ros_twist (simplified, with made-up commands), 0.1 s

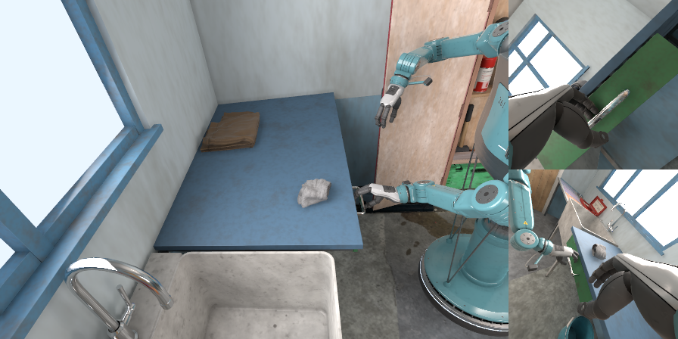R 428 -181 983, 7 8 -99, 70 70 11, 42, tips 15 18 124, 21 75 125, 4 76 126. L 551 45 774, 71 0 -70, -70 0 -71, 39, tips 15 -20 125, 21 -74 126, 3 -73 125. Base. Camera 699 892 1634, 21 -77 -61, -98 -13 -17

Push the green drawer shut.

right_twist: {linear: {x: 0.000, y: 0.000, z: 0.000}, angular: {x: 0.00, y: 0.00, z: 0.00}}
right_gripper: {position: 0.042}
right_thumb: {thumb_x: 0.000, thumb_y: 0.000, thumb_z: 0.000}
right_index: {index_x: 0.000, index_y: 0.000, index_z: 0.000}
right_middle: {middle_x: 0.000, middle_y: 0.000, middle_z: 0.000}
left_twist: {linear: {x: -0.021, y: -0.001, z: 0.014}, angular: {x: 0.00, y: 0.00, z: 0.00}}
left_gripper: {position: 0.053}
left_thumb: {thumb_x: 0.000, thumb_y: 0.000, thumb_z: 0.000}
left_index: {index_x: 0.000, index_y: 0.000, index_z: 0.000}
left_middle: {middle_x: 0.007, middle_y: -0.010, middle_z: -0.009}
cmd_vel: {linear: {x: 0.000, y: 0.000}, angular: {z: 0.00}}
